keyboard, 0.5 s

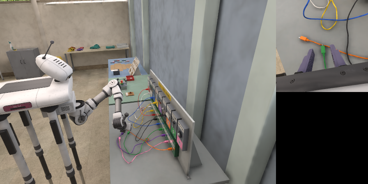R -120 808 1078, 19 71 68, 96 -1 -26, 42. Base. Camera 879, -2 42 91, 100 4 0

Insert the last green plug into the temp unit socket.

> d1 f48 w16 e2 x17
